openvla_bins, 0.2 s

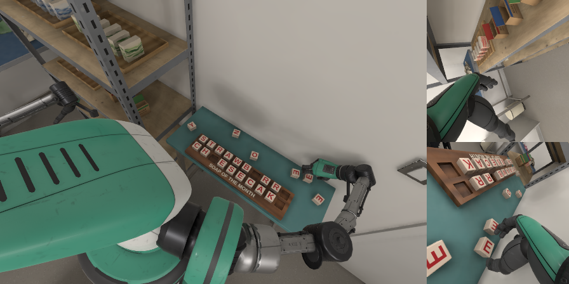R 455 152 898, 6 31 95, -90 -39 18, 52, tips 15 13 125, 24 80 126, 6 80 126, -10 40 66, -22 39 59. L -619 -120 808, -72 52 46, 3 68 -73, 96, tips 15 12 123, 21 -106 124, 4 -106 125, -13 -107 122, -28 -104 102. Base. Camera 879, 5 -52 -85

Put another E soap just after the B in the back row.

128 131 132 128 128 128 138 128 128 128 128 128 128 128 128 128 128 128 128 128 128 128 128 128 128 128 128 128 255 128 128 128 128 128 128 128 128 128 128 128 128 128 128 128 128 128 128
